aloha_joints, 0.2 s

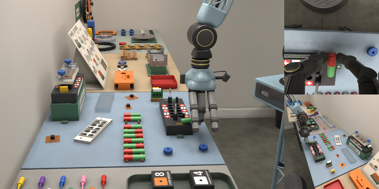R joints 21 13 7 143 3 24 -87, 432 -86 63, 1 5 -100, 35 94 5, 15, tips 0 -19 176, 30 119 162, 0 19 178, -30 119 162. Torso joints 477. Camera 1043 862 558, -37 -86 -35, -92 39 0
[0.375, 0.230, 0.122, 2.496, 0.048, 0.416, -1.517, 0.10, 0.000, -0.019, 0.176, 0.030, 0.119, 0.162, 0.000, 0.019, 0.178, -0.030, 0.119, 0.162, 0.477]

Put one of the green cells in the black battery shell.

[0.387, 0.186, 0.132, 2.490, 0.064, 0.455, -1.533, 0.00, 0.000, -0.017, 0.175, 0.030, 0.117, 0.163, 0.000, 0.015, 0.177, -0.030, 0.117, 0.163, 0.477]
